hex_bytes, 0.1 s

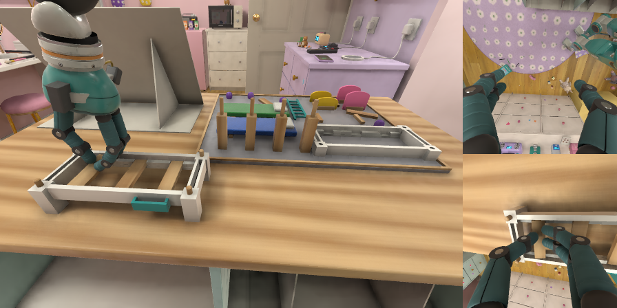R -223 195 270, -22 98 2, 97 22 -6, 5, tips 0 -11 146, 12 11 147, -12 11 147. L -409 -40 -232, 0 100 0, 100 0 -7, 112, tips 0 66 145, 12 -64 147, -12 -64 147. Base. Head -46 35. Camera 1057, 0 57 82, 100 0 0

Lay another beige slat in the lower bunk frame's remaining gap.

8057FC8167658097FEFFF8008008008008008008008008008008008008008008001B4800800800800800800800800800800800800800800
